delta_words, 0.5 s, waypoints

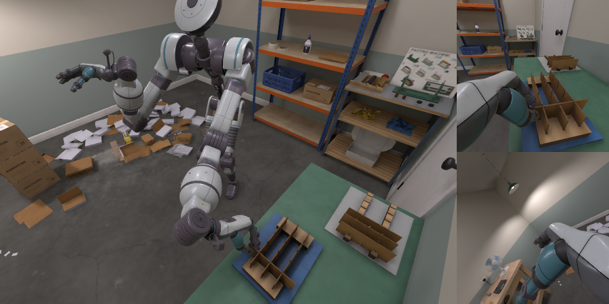R -703 351 853, -65 22 -73, -75 -7 65, 119, tips 21 -14 152, 30 130 154, 6 130 155. L 64 719 301, 44 85 -30, -62 4 -78, 2, tips 22 -46 153, 31 -68 155, 6 -70 155. Base. Camera 793, -2 67 74, 100 3 0

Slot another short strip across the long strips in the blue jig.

R away 1 tipaway 0 L up 1 tipnear 1 tipright 1 open 14t500507500i499492500m500494500 B500500500
